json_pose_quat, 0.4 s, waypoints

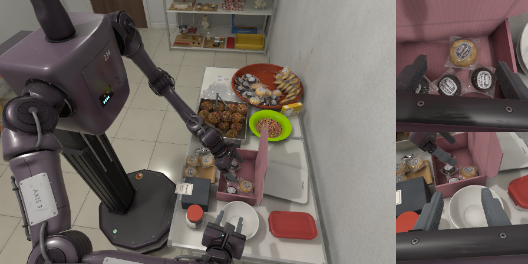R 559 -214 239, 12 85 -52, 99 -14 0, 50. L 564 36 120, 61 -9 -79, -14 -99 0, 91. Base. Camera 539 -483 971, -17 62 -77, 97 23 -3
{"right": {"position": [0.559, -0.214, 0.239], "rotation": [0.322, -0.657, -0.571, -0.372], "gripper": 0.050}, "left": {"position": [0.564, 0.036, 0.120], "rotation": [0.023, 0.943, -0.064, 0.324], "gripper": 0.091}, "base": [0.000, 0.000, 0.000]}

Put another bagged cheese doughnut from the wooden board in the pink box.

{"right": {"position": [0.558, -0.213, 0.239]}, "left": {"position": [0.477, 0.079, 0.122], "rotation": [0.047, 0.936, -0.140, 0.320], "gripper": 0.096}}
